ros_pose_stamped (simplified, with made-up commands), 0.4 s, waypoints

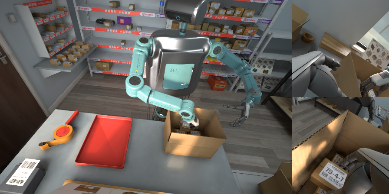R 403 -3 140, -30 -17 -94, 23 94 -24, 50, tips 15 13 124, 21 77 125, 4 78 126. L 413 238 228, -14 -96 -26, -96 6 27, 96, tips 15 12 123, 21 -106 124, 4 -106 126. Base. Camera 864 -359 797, -74 15 -66, 14 99 6
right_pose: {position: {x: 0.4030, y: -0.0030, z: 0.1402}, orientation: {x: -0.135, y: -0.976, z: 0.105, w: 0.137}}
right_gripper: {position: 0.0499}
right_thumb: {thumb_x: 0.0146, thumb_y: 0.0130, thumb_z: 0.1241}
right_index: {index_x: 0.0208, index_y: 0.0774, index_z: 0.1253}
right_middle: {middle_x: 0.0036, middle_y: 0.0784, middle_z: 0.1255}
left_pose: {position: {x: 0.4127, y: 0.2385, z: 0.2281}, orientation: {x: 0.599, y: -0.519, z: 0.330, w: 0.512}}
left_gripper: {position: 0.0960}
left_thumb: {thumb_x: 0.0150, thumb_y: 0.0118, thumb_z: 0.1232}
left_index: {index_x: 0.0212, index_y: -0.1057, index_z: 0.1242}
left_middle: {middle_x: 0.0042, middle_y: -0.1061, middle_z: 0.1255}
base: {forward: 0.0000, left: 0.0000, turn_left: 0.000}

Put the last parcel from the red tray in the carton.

right_pose: {position: {x: 0.4035, y: -0.0027, z: 0.0787}, orientation: {x: -0.136, y: -0.976, z: 0.102, w: 0.134}}
right_gripper: {position: 0.0357}
right_thumb: {thumb_x: 0.0146, thumb_y: 0.0215, thumb_z: 0.1236}
right_index: {index_x: 0.0208, index_y: 0.0719, index_z: 0.1248}
right_middle: {middle_x: 0.0041, middle_y: 0.0749, middle_z: 0.1250}
left_pose: {position: {x: 0.4130, y: 0.2385, z: 0.2279}, orientation: {x: 0.598, y: -0.519, z: 0.330, w: 0.514}}
left_thumb: {thumb_x: 0.0151, thumb_y: 0.0118, thumb_z: 0.1233}
left_index: {index_x: 0.0211, index_y: -0.1053, index_z: 0.1244}
left_middle: {middle_x: 0.0042, middle_y: -0.1063, middle_z: 0.1255}
base: {forward: 0.0001, left: 0.0005, turn_left: 0.000}
